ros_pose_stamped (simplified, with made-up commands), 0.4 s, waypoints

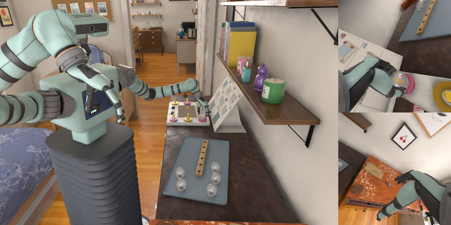R 453 -330 493, 0 0 -100, 100 0 0, 81, tips 13 -10 103, 18 89 104, 3 90 105. L 360 579 70, 0 0 -100, -98 21 0, 40, tips 13 -13 104, 18 -66 105, 3 -65 105. Base. Camera 810 -661 713, -44 79 -43, 88 48 -2
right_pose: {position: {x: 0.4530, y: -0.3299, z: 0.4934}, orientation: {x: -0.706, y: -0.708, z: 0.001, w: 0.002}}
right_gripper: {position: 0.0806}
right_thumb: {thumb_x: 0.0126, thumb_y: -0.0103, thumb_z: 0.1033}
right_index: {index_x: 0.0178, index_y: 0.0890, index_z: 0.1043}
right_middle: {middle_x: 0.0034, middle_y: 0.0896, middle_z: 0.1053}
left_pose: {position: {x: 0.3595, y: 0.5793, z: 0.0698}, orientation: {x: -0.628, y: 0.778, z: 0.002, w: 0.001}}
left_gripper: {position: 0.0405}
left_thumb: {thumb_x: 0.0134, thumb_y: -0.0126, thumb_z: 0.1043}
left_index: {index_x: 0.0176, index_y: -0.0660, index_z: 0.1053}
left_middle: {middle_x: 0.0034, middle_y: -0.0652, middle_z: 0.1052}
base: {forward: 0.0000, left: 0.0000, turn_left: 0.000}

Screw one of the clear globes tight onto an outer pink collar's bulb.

right_pose: {position: {x: 0.4527, y: -0.3298, z: 0.4935}, orientation: {x: -0.707, y: -0.708, z: 0.001, w: 0.002}}
left_pose: {position: {x: 0.3592, y: 0.5794, z: 0.0701}, orientation: {x: -0.499, y: 0.867, z: 0.001, w: 0.000}}
left_gripper: {position: 0.0257}
left_thumb: {thumb_x: 0.0132, thumb_y: -0.0285, thumb_z: 0.1014}
left_index: {index_x: 0.0170, index_y: -0.0535, index_z: 0.1033}
left_middle: {middle_x: 0.0037, middle_y: -0.0588, middle_z: 0.1035}
